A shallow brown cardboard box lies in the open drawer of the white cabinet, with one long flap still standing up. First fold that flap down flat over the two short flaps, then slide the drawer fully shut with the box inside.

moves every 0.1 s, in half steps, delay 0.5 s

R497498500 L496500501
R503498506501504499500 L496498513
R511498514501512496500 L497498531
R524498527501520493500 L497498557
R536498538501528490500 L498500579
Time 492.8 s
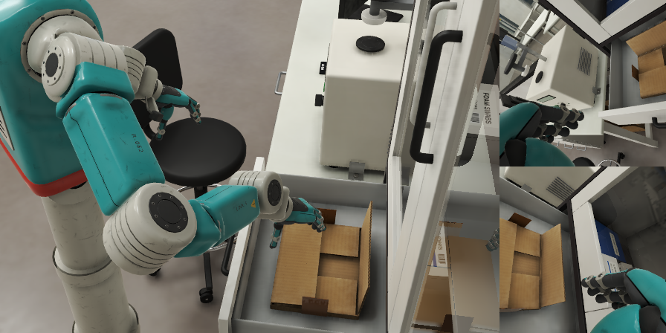C541 R514687421500600500581500559063t510492581i514569582m503570583r492570580l481569568e469631372 L466670468500600500419500441063t510508581i514431582m503430583r492430580l481431568e414661485

R543496545501534490500 L499500592
R545496548503536489500 L498500596
R547496546503538489500 L498500599
R547496544501538487500 L498498599
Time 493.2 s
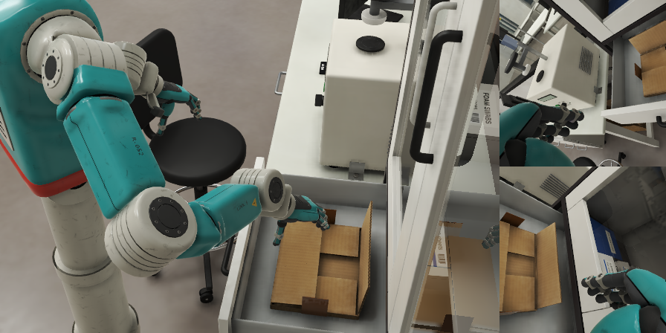C541 R517687424502600501585497552063t510492581i514569582m503570583r492570580l481569568e469636374 L466670474499600500419500441063t510508581i514431582m503430583r492430580l481431568e412661489

R545496545501536487500 L498498596
R547496546504536487500 L498498593e480472548
R547496546504536487500 L498500579
R544496544503536489500 L497498562
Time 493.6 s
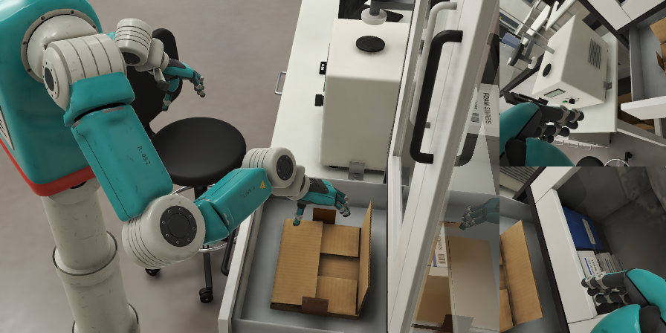C541 R528687434510599501595490529063t510492581i514569582m503570583r492570580l481569568e471648388 L466670494499600500419499441063t510508581i514431582m503430583r492430580l481431568e406658500

R537496539501530490500 L496498538
R528496528501522493500
R516496515500514494500
R504498504
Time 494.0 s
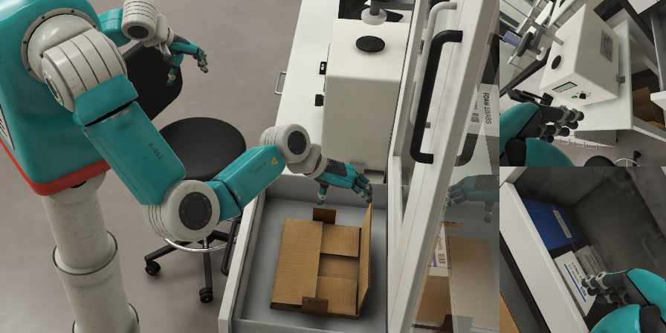C541 R538686443519598499598481502063t510492581i514569582m503570583r492570580l481569568e475654405 L467670513500600500419500441063t510508581i514431582m503430583r492430580l481431568e402653509

hold
hold
L499500499
hold
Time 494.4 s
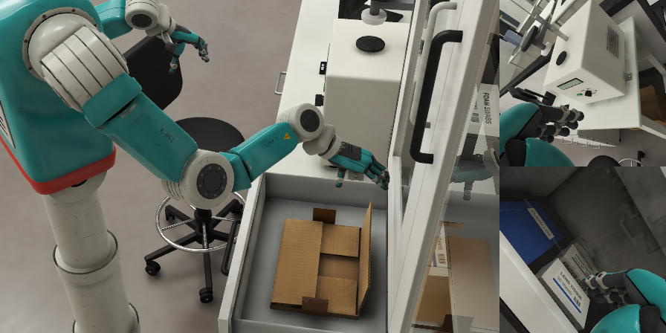C541 R545686450523597496596476486063t510492581i514569582m503570583r492570580l481569568e478653418 L467670518500600500419500441063t510508581i514431582m503430583r492430580l481431568e401652511

hold
R497498497
R496498496
hold
hold
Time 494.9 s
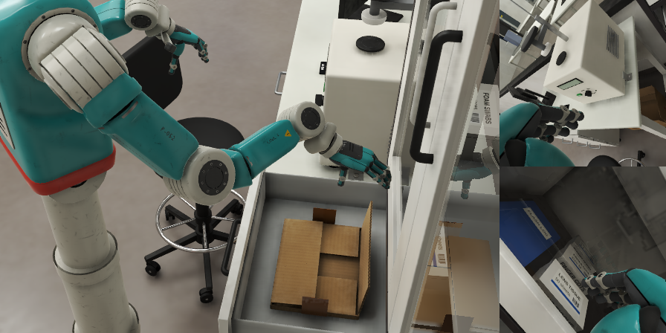C541 R545686450524597496596476485063t510492581i514569582m503570583r492570580l481569568e478653418 L467670518500600500419500441063t510508581i514431582m503430583r492430580l481431568e401652511

hold
L496500499
R496506499e500508506 L496506499e503510497
R496518499e496524510 L497520497e506526494
R497532497e494540514 L497534497e506540494
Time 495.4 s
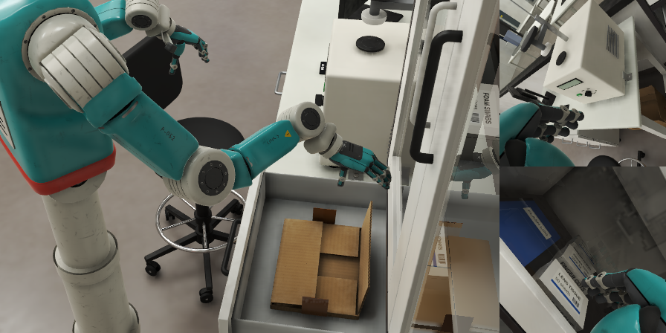C541 R545686450524597496596476485063t510492581i514569582m503570583r492570580l481569568e478653418 L467670518500600500419500441063t510508581i514431582m503430583r492430580l481431568e401652511

R499544499e493546516 L497544500e504548493
R499554499e494548517 L497554500e501552490
R496552499e494546514 L499552499e503550492
R496546499e497544511 L497546497e503546494
R497538497e500542508 L499538499e506544497
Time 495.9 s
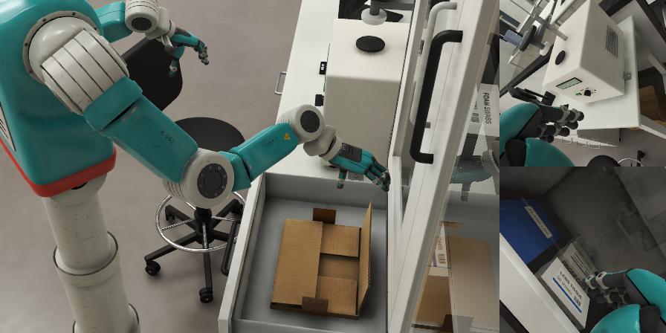C541 R545688450524597496596476485063t510492581i514569582m503570583r492570580l481569568e477658419 L466674518500600500419500441063t510508581i514431582m503430583r492430580l481431568e401657510

R499538499e500542508 L499538499e506544497
R499538499e499542510 L499538499e506544497
R497538500e499542510 L497540497e506544497
R497540497e497542508 L497542497e504544496
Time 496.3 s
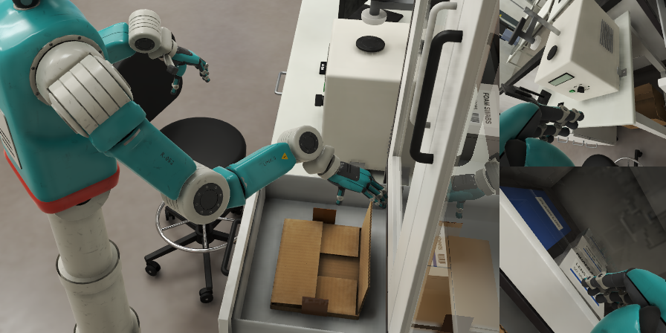C541 R545699450524597496596476485063t510492581i514569582m503570583r492570580l481569568e475668421 L466684518500600500419500441063t510508581i514431582m503430583r492430580l481431568e400667508

R497542497e499542510 L497542500e504544496
R496538499e499542510 L497538500e506544497
R497538500e499542510 L499538499e506544497
R499534499e497542511 L497536497e506544497
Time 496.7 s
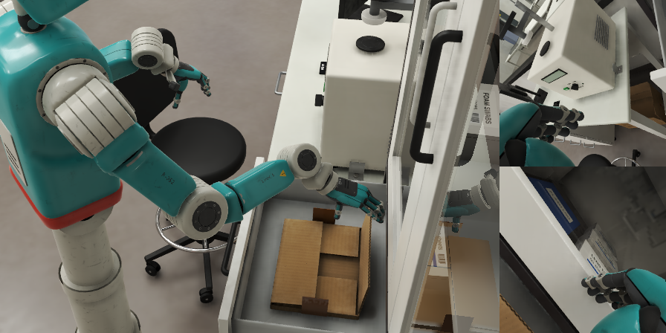C541 R545708450524597496596476485063t510492581i514569582m503570583r492570580l481569568e475677423 L466693518500600500419500441063t510508581i514431582m503430583r492430580l481431568e401676507

R499524499e497540511 L497526497e510542499
R497510497e499524510 Le508524497
hold
hold
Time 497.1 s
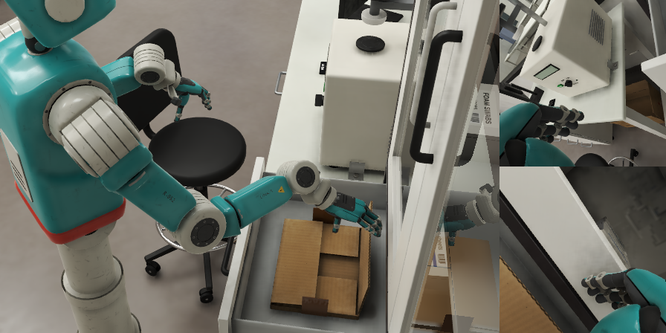C541 R545717450524597496596476485063t510492581i514569582m503570583r492570580l481569568e474686424 L466702518500600500419500441063t510508581i514431582m503430583r492430580l481431568e401686506

hold
hold
R506522500503500500500
R511544500e523488500
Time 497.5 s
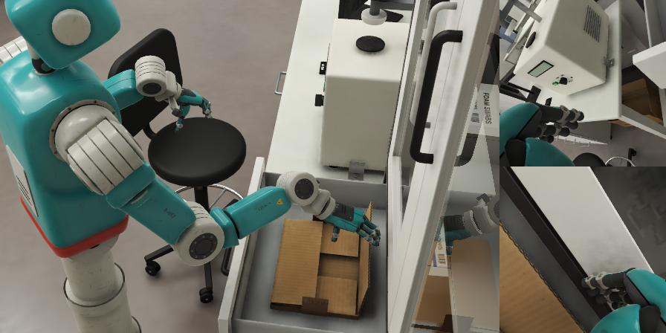C541 R545721450524597496596476485063t510492581i514569582m503570583r492570580l481569568e473692425 L466706518500600500419500441063t510508581i514431582m503430583r492430580l481431568e402691506

R508556497e525486497
R497552497e518488499 L499500499
R469530500501500504500e496504487
R443508506501500510500e477518477
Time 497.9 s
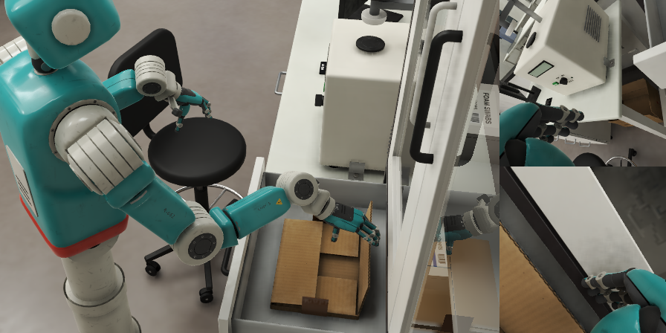C541 R546723450524597496596476485063t510492581i514569582m503570583r492570580l481569568e473691426 L466706518500600500419500441063t510508581i514431582m503430583r492430580l481431568e402691506

R432500509503500517500e473518482
R438502509504500524500e477512492
R448512507506500528500e490506496
R453522507504500530500e499502496
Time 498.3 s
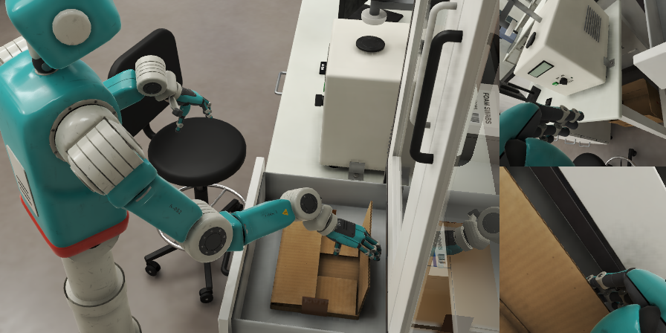C541 R545733450523597497596477485063t510492581i514570582m503570583r492570580l481569568e475690424 L467706518500600500419500441063t510508581i514431582m503430583r492430580l481431568e402691506

R462530504503500528500e503498500
R469534503504500527500
R479534502503500517500
R487528501501500507500
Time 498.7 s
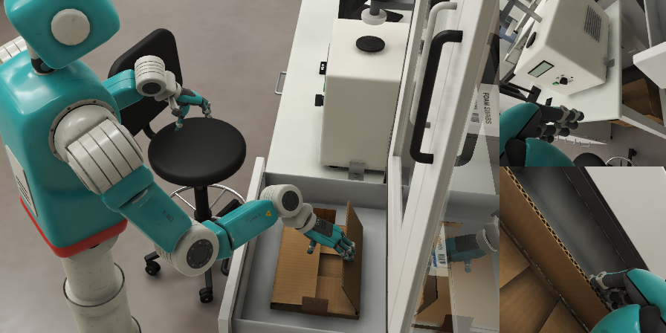C541 R532734452507600500598493484063t510492581i514570582m503570583r492570580l481569568e470694420 L466706518500600500419500441063t510508581i514431582m503430583r492430580l481431568e402691506

R492520500
R496512499
R496490499
R493466499
